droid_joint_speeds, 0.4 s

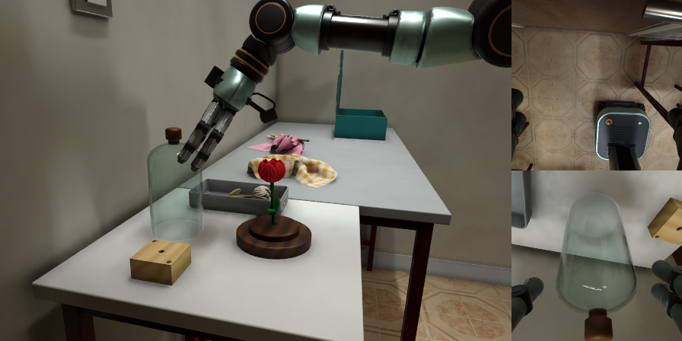R joints 17 16 78 30 -64 -116, 630 -310 943, 52 19 -83, -34 94 1, 99, tips 0 -58 146, 12 58 147, -12 59 147. L joints 51 0 51 0 -102 90, 657 237 1044, 0 0 -100, 0 -100 0, 126, tips 0 75 145, 12 -74 147, -12 -74 147. Torso joints 874. Camera 394 243 1073, 22 -94 -27, -97 -23 2

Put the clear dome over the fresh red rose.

[0.20, -0.13, -0.52, -0.05, 0.28, -0.19, 0.17, 0.000, -0.006, 0.000, 0.000, 0.005, 0.000, 0.000, 0.005, 0.000, 0.00, 0.00, 0.01, 0.00, 0.00, 0.00, 0.00, 0.000, 0.000, 0.000, 0.000, 0.000, 0.000, 0.000, 0.000, 0.000, 0.000]
